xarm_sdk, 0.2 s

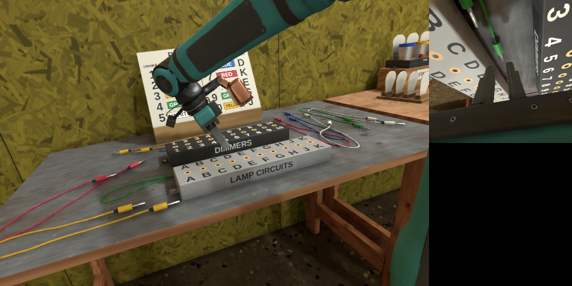R 527 31 70, -16 -43 -89, 94 -35 0, 19. Camera 4 355 312, 81 -46 -36, -53 -84 -11
arm.set_servo_cartesian([526.8, 31.3, 69.7, -179.8, 27.5, 69.6])
arm.set_gripper_position(145)

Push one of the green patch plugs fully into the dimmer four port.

arm.set_servo_cartesian([526.6, 31.1, 39.6, -179.9, 43.5, 72.1])
